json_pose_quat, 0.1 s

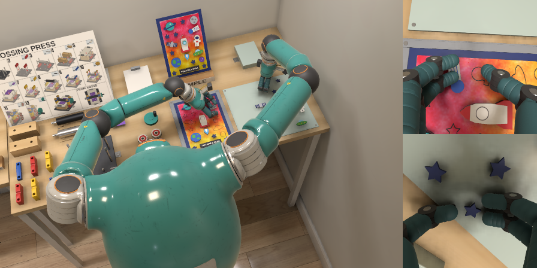R 509 -506 2, 1 0 -100, -81 59 -1, 26, tips 0 -22 129, 12 20 131, -12 21 131. L 434 -261 36, 1 -59 -81, -100 -1 -1, 26, tips 0 22 145, 12 -21 146, -12 -21 146. Base. Camera -483 -23 1381, 52 -10 -85, -26 -96 -4
{"right": {"position": [0.509, -0.506, 0.002], "rotation": [0.005, -0.454, 0.891, -0.003], "gripper": 0.026, "thumb": [0.000, -0.022, 0.129], "index": [0.012, 0.020, 0.131], "middle": [-0.012, 0.021, 0.131]}, "left": {"position": [0.434, -0.261, 0.036], "rotation": [0.213, 0.675, -0.671, 0.221], "gripper": 0.026, "thumb": [0.000, 0.022, 0.145], "index": [0.012, -0.021, 0.146], "middle": [-0.012, -0.021, 0.146]}, "base": [0.000, 0.000, 0.000]}

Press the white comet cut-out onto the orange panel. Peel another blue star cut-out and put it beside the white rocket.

{"right": {"position": [0.509, -0.506, -0.003], "rotation": [0.003, -0.456, 0.890, -0.003], "gripper": 0.025, "thumb": [0.000, -0.022, 0.130], "index": [0.012, 0.021, 0.131], "middle": [-0.012, 0.020, 0.130]}, "left": {"position": [0.434, -0.260, 0.029], "rotation": [0.213, 0.676, -0.671, 0.219], "middle": [-0.012, -0.022, 0.147]}}
